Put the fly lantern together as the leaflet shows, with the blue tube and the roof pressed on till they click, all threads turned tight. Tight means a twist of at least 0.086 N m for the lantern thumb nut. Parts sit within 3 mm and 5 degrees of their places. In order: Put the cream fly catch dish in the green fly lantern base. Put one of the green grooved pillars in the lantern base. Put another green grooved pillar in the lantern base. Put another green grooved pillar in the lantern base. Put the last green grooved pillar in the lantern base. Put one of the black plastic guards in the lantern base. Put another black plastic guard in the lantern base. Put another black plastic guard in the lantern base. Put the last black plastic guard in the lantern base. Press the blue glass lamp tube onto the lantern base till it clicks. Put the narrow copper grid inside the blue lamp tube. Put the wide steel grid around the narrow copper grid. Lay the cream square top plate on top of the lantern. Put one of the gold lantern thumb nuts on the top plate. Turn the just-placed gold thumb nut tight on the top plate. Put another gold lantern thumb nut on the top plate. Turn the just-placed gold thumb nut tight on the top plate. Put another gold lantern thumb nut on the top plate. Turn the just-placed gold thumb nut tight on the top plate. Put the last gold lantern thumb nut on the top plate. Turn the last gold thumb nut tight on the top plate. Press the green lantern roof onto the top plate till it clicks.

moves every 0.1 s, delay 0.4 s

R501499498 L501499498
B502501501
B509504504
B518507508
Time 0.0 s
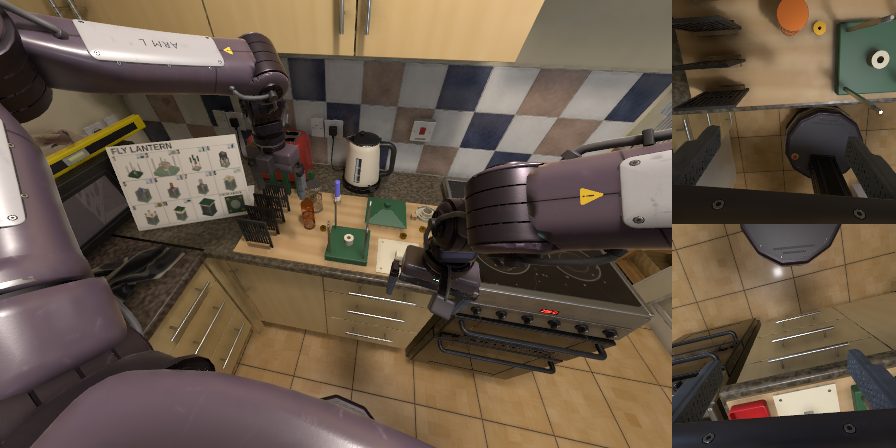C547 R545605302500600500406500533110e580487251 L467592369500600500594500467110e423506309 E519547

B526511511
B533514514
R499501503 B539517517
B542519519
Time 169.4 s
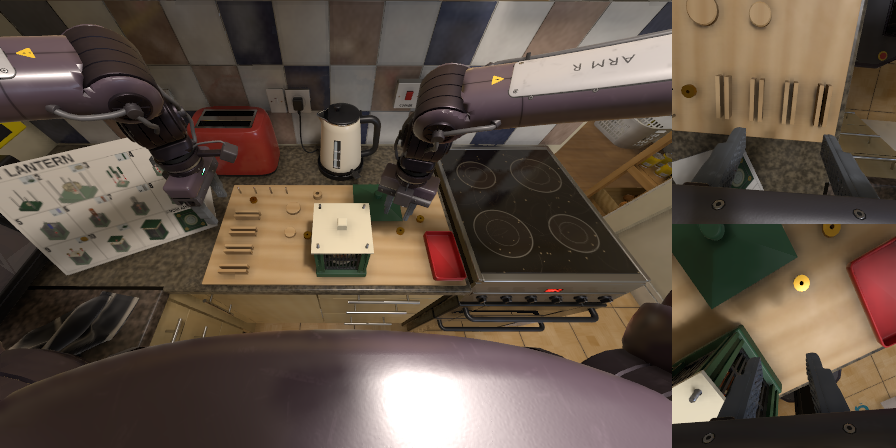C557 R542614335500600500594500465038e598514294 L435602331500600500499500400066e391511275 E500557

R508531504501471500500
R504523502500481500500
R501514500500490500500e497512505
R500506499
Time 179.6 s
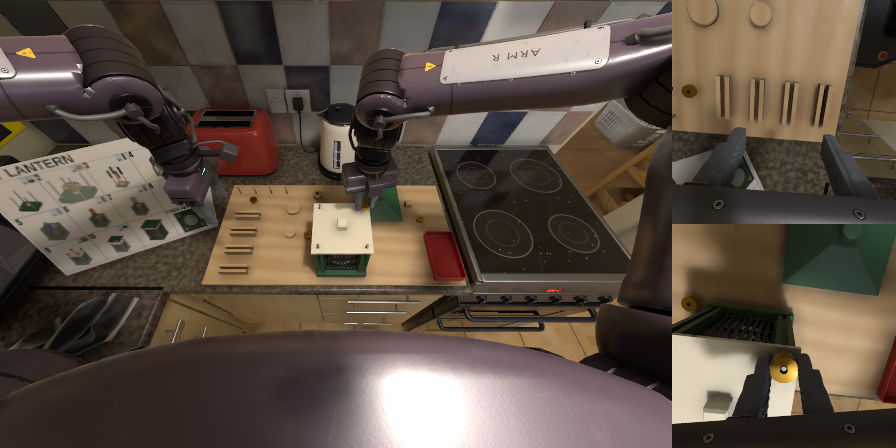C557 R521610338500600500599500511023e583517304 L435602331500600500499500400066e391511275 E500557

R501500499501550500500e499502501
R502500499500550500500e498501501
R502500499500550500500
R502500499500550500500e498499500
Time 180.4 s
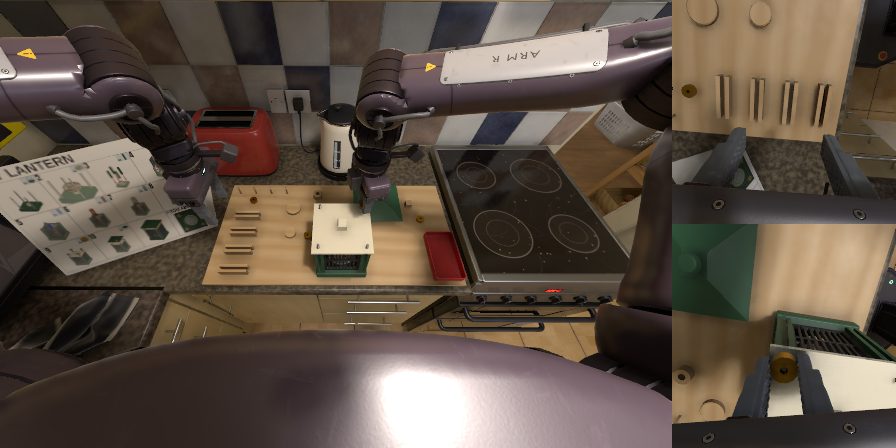C557 R521610338500600500514500401023e584518304 L435603331500600500499500400066e391511275 E500557

R501500499500550500500e497500501
R501500499500549500512
R501500499500542500500e499504502
R501500499500531500500
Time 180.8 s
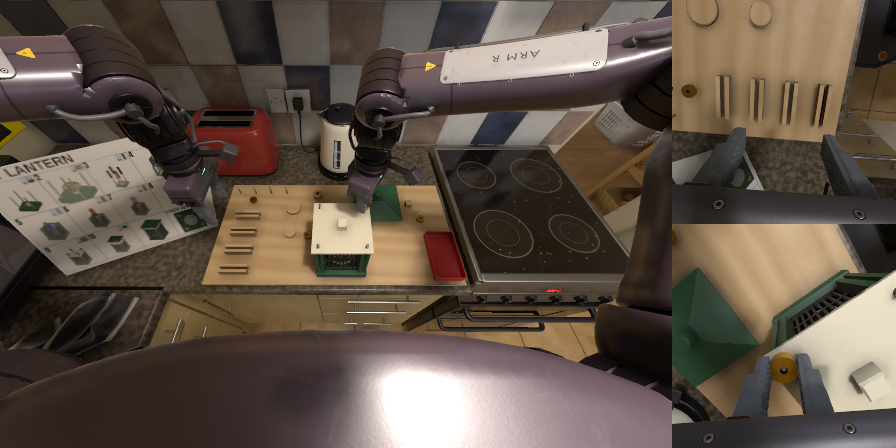C557 R521610338500600500442500419023e583517304 L435602331500600500499500400066e391511274 E500557

R501500499500505500500
R501500499500479500500
R501499498500461500500
R501499498500452500500e494489497
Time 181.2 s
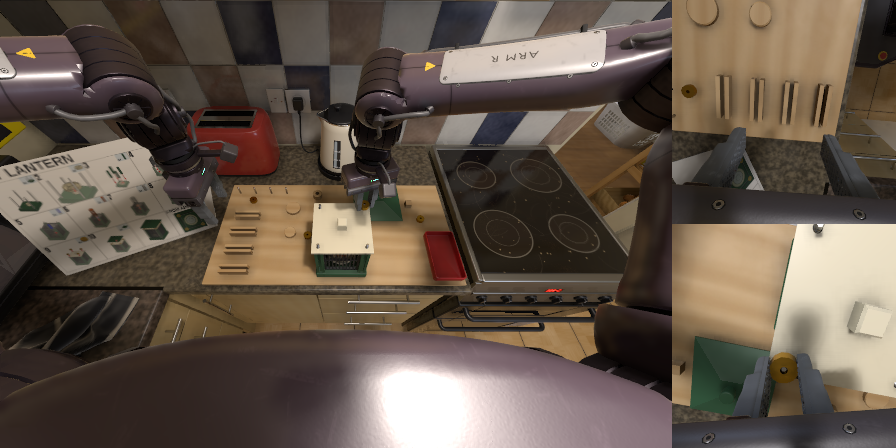C557 R521610338500600500403500477023e583518304 L435602331500600500499500400066e391511274 E500557

R501499498500448500500
R501499498500447500500
R501500499500448500500e493488496
R501500499500448501500
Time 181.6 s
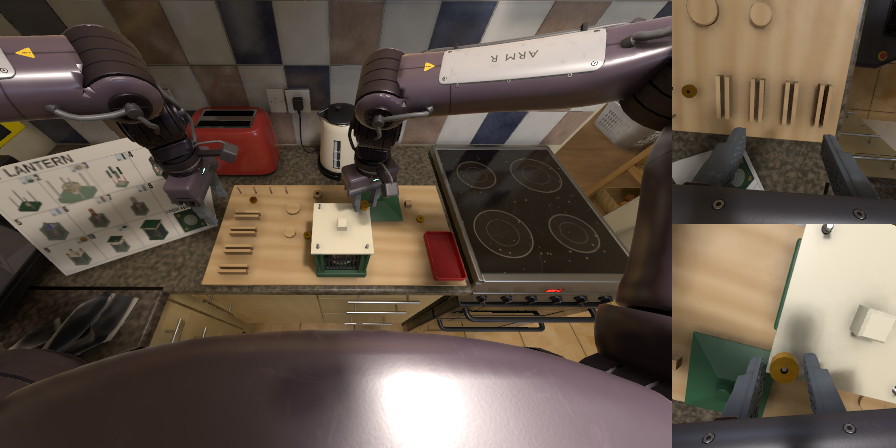C557 R521610338500600500410500457035e583517304 L435602331500600500499500400066e391511274 E500557

R501499499500447500500
R501499499500447500500e491488496
R501499499500447500500
R501499498500448500500
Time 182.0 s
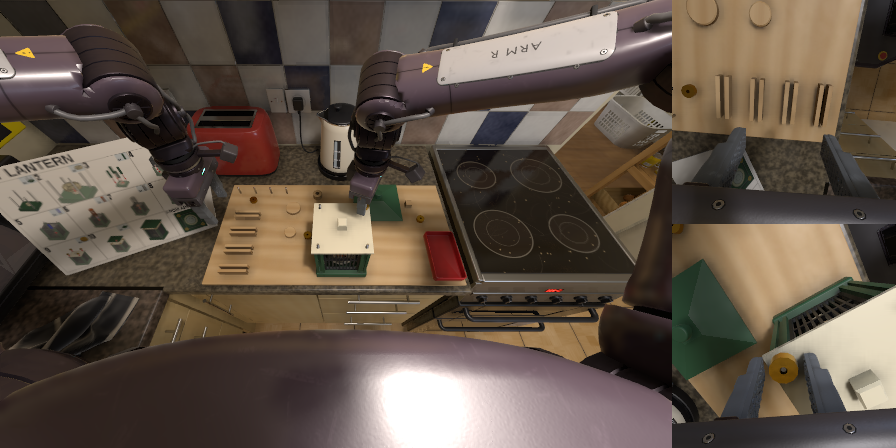C557 R521610338501600500468500405035e580512302 L435602331500600500499500400066e391511274 E500557

R502500498500448501500e496496498
R502500499500447501500e498499499
R502499499500447500500e498502501
R501499499500448500500
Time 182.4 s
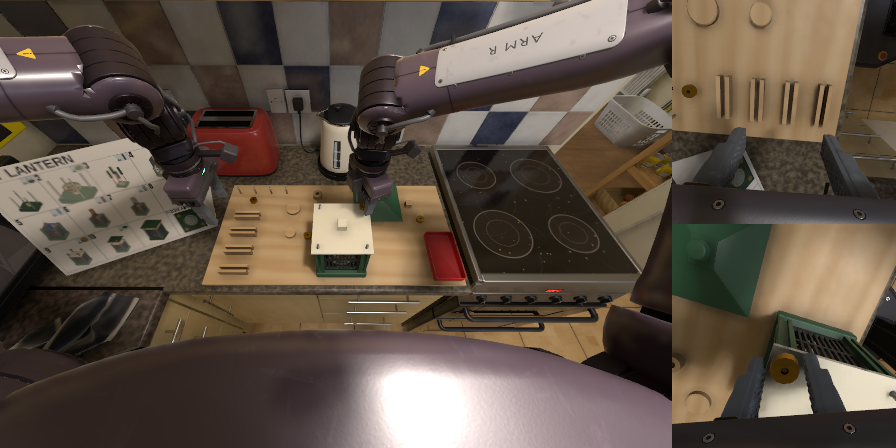C557 R521611338501600500547500412035e577507300 L435603331500600500499500400066e391511274 E500557

R500500499500448500500e498501502
R501499498500447500500e500504503
R501499498500447500500
R501500499500448501500e498500501
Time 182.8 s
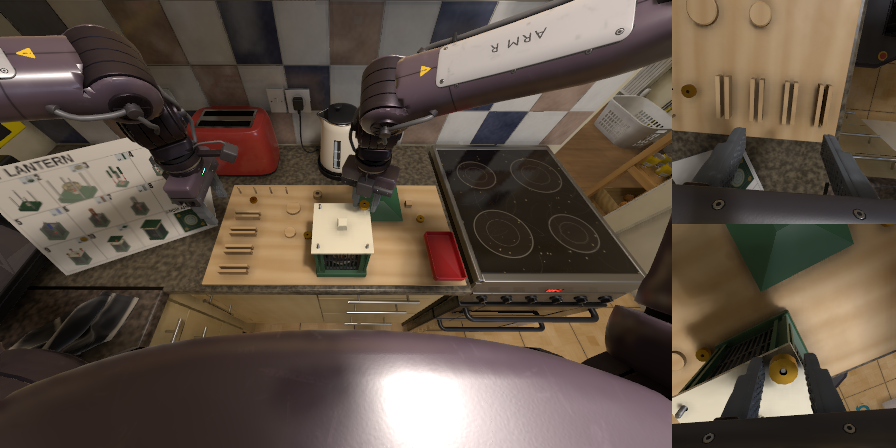C557 R521610338500600500596500473035e576505299 L435602331500600500499500400066e391511274 E500557

R501499499500448501500e500502502
R502499499500447500500e500504503
R501500498500447500500
R501500499500448500500e498501501
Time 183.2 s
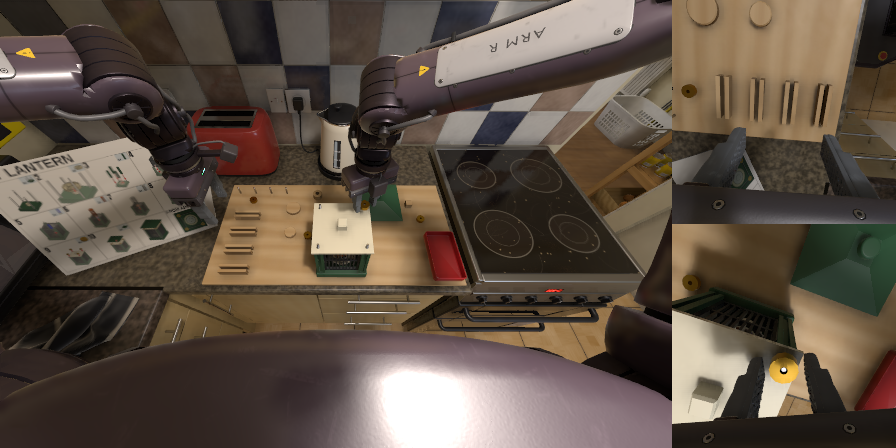C557 R521610338501600500586500550035e575504298 L435602331500600500499500400066e391511274 E500557

R501499499500448500500e499502501
R501499499500449500485e500503502
R501499498500456500500
R501500498500467500500
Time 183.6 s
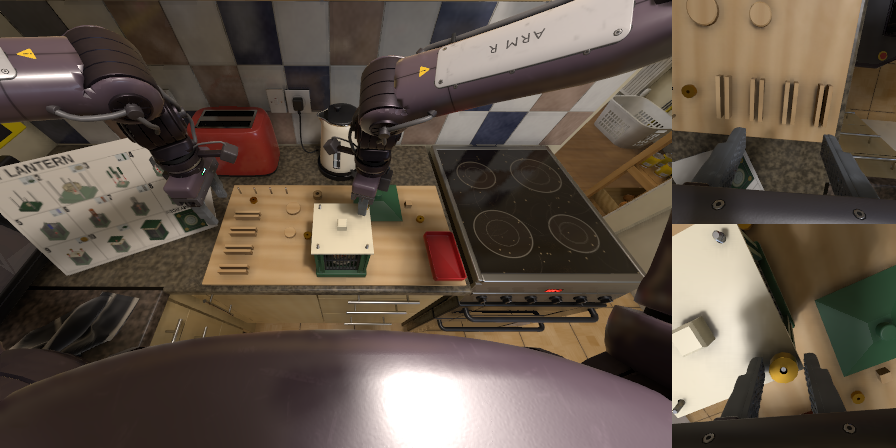C557 R521611338500600500523500597035e576504299 L435603331500600500499500400066e391511274 E500557

R501500499500481500500
hold
hold
R501499499500500500493
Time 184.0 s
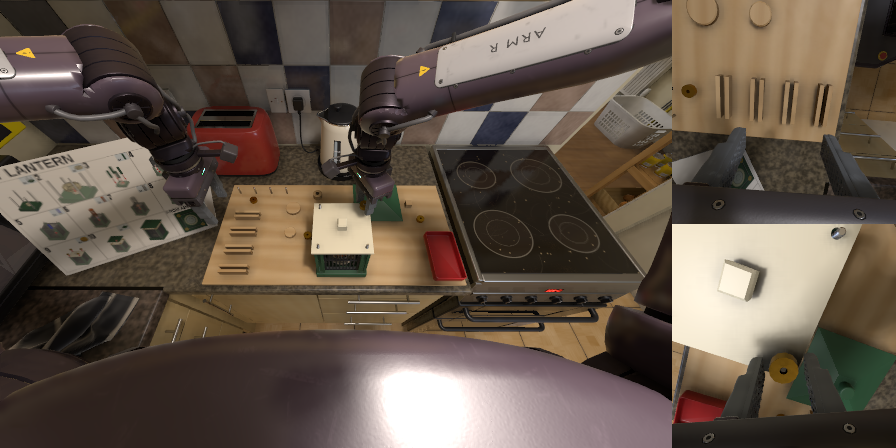C557 R521610338500600500451500587035e576504298 L435602331500600500499500400066e391511274 E500557

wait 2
R501499499500514500500
R501499499500529500500
R501499499500540500500
R501499499500548500500
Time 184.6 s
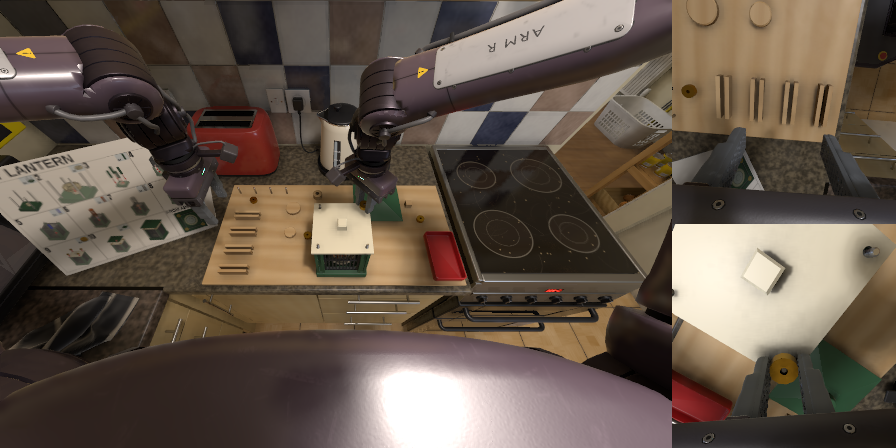C557 R521611338501600500437500578024e575503298 L435602331500600500499500400066e391511274 E500557

R501499499500552500500
R501499499501553501500
R501499499501552500500e505511505
R501499499500552500500
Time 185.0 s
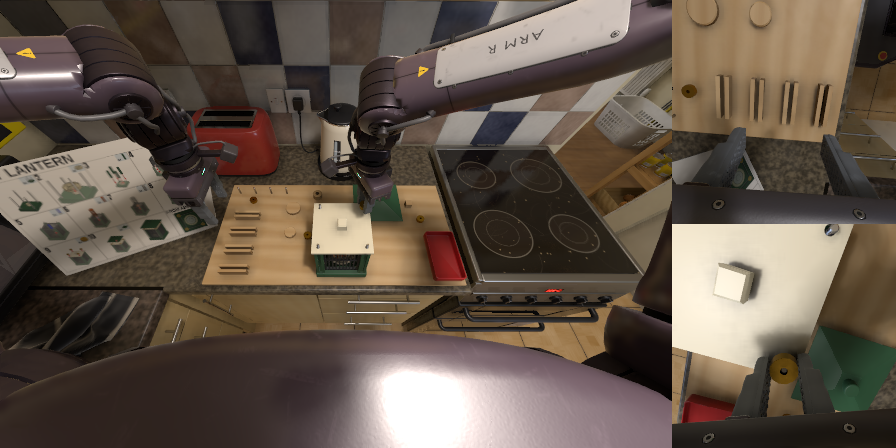C557 R521611338501600500471500596024e577506300 L435602331500600500499500400066e391511274 E500557

R501499499500553500500
R501499499501553500500
R501499499501552500500e503510504
R501499499500552500500
